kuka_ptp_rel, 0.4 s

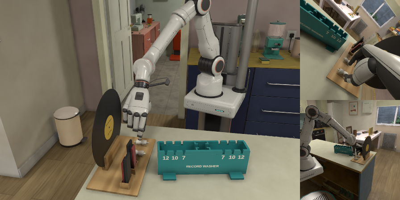R joints 23 17 116 52 32 -104, 622 -125 918, 6 -5 -100, 93 37 3, 25, tips 22 35 177, 22 100 179, 9 62 106, -14 57 94, -30 56 84. Torso joints 511. Base. Camera 1361 368 1491, -78 -47 -43, -51 86 -2

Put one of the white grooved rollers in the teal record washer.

PTP_REL {A1 0.72, A2 1.47, A3 0.30, A4 4.27, A5 0.15, A6 -5.87}
GRIP(25.4)
